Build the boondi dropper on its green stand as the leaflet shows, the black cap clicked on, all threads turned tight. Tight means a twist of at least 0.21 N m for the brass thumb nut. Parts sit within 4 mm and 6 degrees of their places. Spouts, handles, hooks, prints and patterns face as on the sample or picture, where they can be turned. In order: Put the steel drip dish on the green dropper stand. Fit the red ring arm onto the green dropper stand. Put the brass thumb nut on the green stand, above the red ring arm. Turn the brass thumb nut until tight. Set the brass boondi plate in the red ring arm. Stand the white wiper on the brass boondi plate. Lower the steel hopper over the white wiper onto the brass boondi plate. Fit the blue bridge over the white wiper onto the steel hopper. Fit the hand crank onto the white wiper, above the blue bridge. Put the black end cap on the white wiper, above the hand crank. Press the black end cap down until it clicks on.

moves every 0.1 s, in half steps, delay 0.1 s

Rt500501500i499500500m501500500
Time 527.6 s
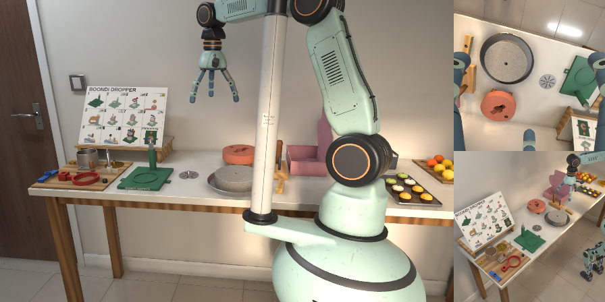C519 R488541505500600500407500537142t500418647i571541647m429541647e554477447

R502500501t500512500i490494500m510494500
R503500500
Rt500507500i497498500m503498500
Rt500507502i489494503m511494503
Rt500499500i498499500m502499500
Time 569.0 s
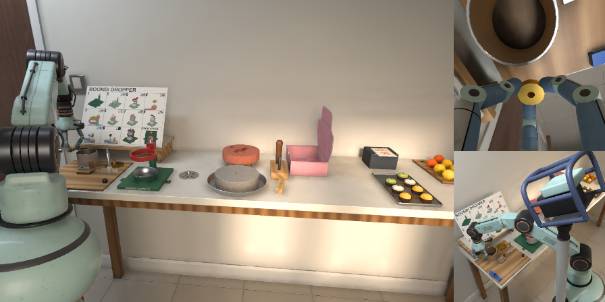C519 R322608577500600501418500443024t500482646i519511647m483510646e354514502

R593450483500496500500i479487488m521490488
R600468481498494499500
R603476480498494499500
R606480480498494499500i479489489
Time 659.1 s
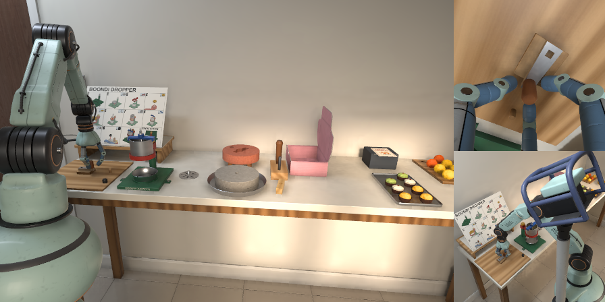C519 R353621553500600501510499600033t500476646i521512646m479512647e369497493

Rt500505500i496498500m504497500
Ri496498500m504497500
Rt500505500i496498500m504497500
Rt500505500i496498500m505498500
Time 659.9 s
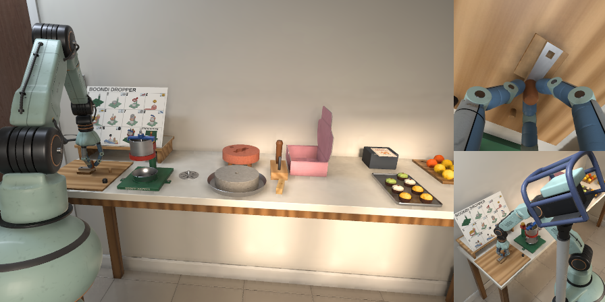C519 R353621553500600501510499600015t500485647i515509647m487508647e369497493

Rt500522487i473485481m524486481
Rt500521488m523487483
Rt500520489i475485483
hold
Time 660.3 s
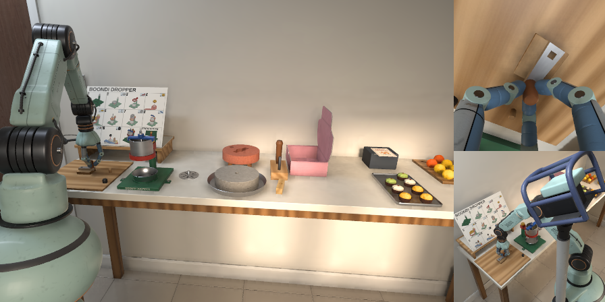C519 R353621553500600501510499600011t500487646i513509646m490506646e369497493

hold
R500478500
R501452498
R507426497
R513408495
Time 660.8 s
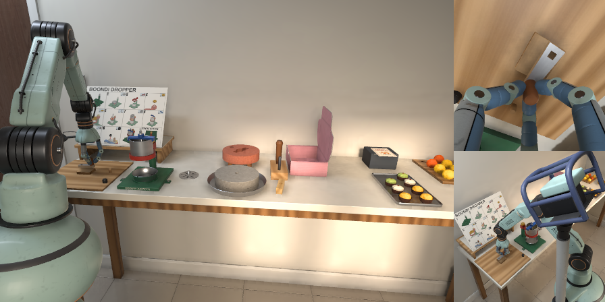C519 R353616553500600501510499600011t500487646i513509646m490506646e370494490

R527402493i476484483
R544404490t500522487i473482479m525486480
R562416485t500524485i470480476m528484477
R574426482t500527483i467479472m531483474
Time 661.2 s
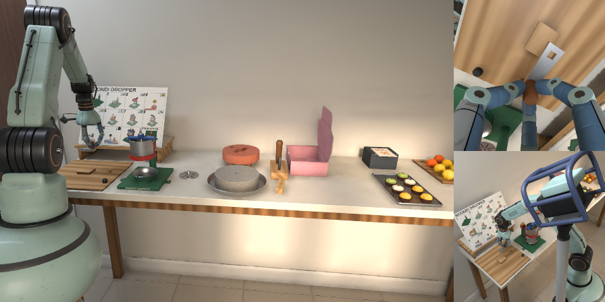C519 R358596552500600501510499600011t500487646i513508646m490506646e374485480

R584440479497502500500t500527482
R592448478
R592454478
R592454478501500498500
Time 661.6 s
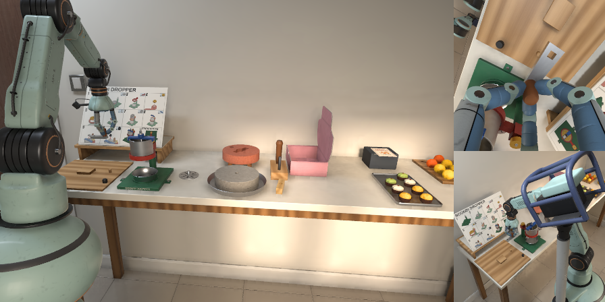C519 R376582547499600500510500599011t500487646i513508646m490506645e381479470

R595454477501502498500
R594454479
R592456478
R595454477
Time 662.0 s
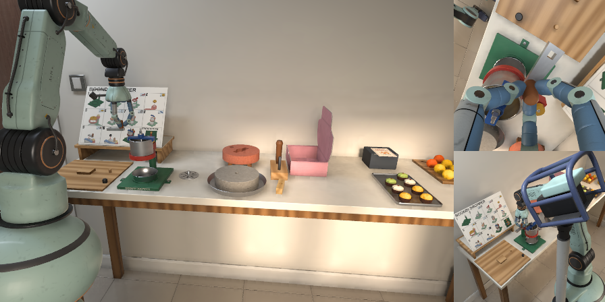C519 R397572542499600501511499599011t500487645i513508646m490506645e386475462

R592454478
R591458479
R587480479498502499500
R573504484
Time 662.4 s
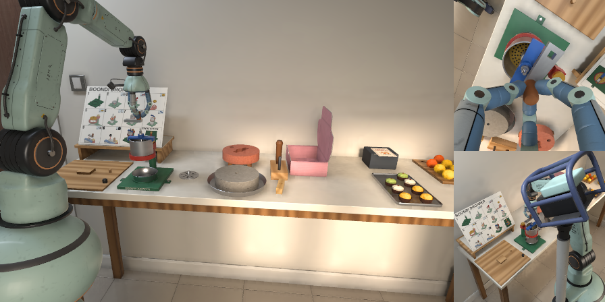C519 R417562537499600501511499599011t500487645i513508646m490506645e390474457

R543526491
R514534498t501524485i470479475m528484477
R500526500t501522487i473481478m525486481
R497510500501500498500t501519489i476483482m522488484
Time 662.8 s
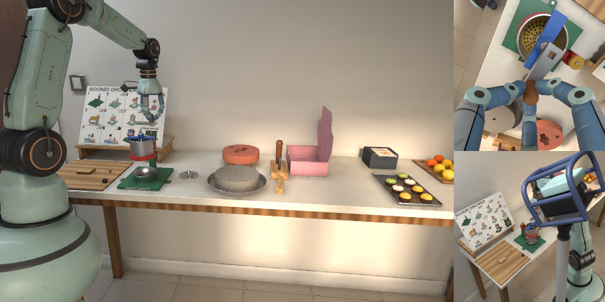C519 R427566534500600500512500599011t500487645i513508646m490506645e393475459

Rt501519489
Rt501519489
hold
R501504498
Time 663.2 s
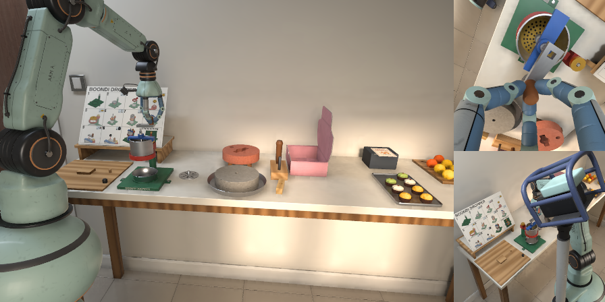C519 R427567534500600501512499599011t500487646i513508646m490506645e393475459

R501508498499498502500
R503512500499498504500
R503512500499498504500
R501512498
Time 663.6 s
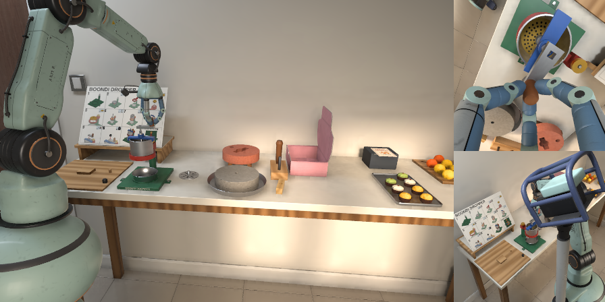C519 R427569534498600500511500599011t500487646i513508646m490506645e393475460

R500510500499498502500
R500510500
R500512500
R500512500
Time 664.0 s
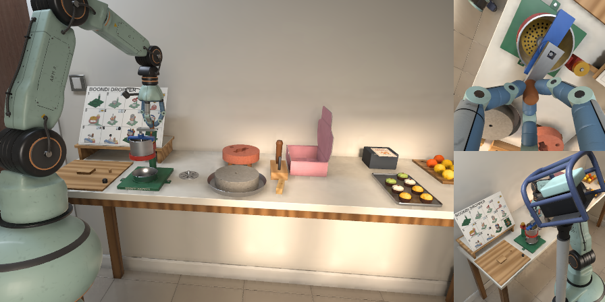C519 R428571534497600500510500600011t500487646i513508646m490506645e394476461

R500510500
R500510500
R500508500t501519489i476482481m522488485
R500504500
